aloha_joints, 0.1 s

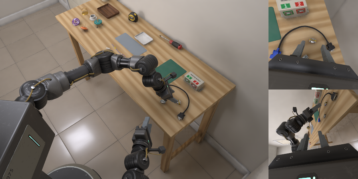R joints 54 -12 -38 73 -55 -17 -63, 551 265 163, 12 96 -26, 23 -28 -93, 34. L joints 69 53 -55 83 -77 -37 -58, 666 487 72, 54 17 -82, 30 -95 0, 55. Torso joints 635. Camera 606 -215 1049, -13 59 -79, 99 13 -6
[1.212, 0.925, -0.953, 1.443, -1.345, -0.644, -1.015, 0.50, 0.942, -0.211, -0.669, 1.274, -0.958, -0.298, -1.094, 0.31, 0.635]

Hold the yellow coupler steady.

[1.194, 0.912, -0.963, 1.395, -1.286, -0.645, -1.071, 0.44, 0.942, -0.211, -0.669, 1.272, -0.958, -0.297, -1.096, 0.31, 0.635]
